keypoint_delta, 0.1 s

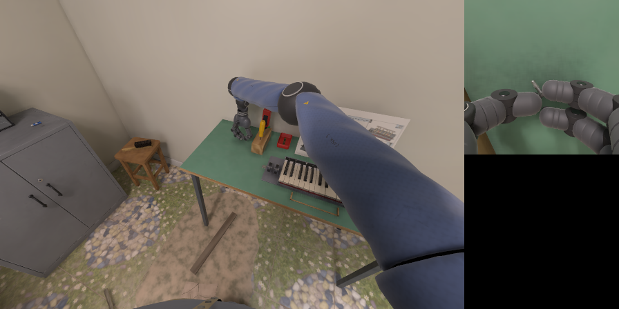R 58 684 876, 2 100 6, -76 -2 64, 0, tips 0 -12 158, 15 10 160, -15 9 159. Base. Camera 704, 0 69 73, 100 1 0

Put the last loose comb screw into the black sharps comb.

R498498496t500501499i500499500m500500500 B500500500
